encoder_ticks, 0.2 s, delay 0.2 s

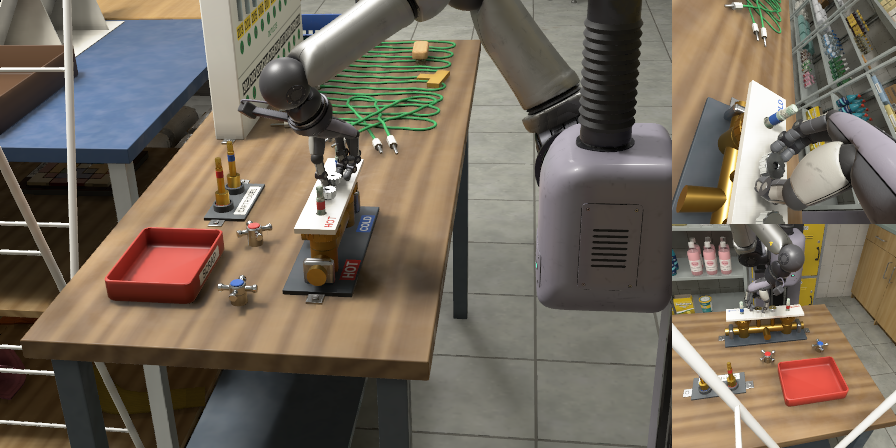R joints 151 14 27 98 -43 -98 156, 422 -172 911, -1 0 -100, -53 -85 1, 27, tips 13 19 104, 20 58 105, 5 59 105, -8 34 55. Torso joints 595. Base. Camera 168 1147 1495, 17 -88 -44, -99 -16 -6
3765,2208,2356,3161,1563,935,3827,27,13,19,104,20,58,105,5,59,105,-8,34,55,595,0,0,2048

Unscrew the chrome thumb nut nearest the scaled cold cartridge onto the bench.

3770,2168,2310,3131,1633,942,3848,19,13,25,104,20,53,105,5,54,105,-8,34,54,595,0,0,2048
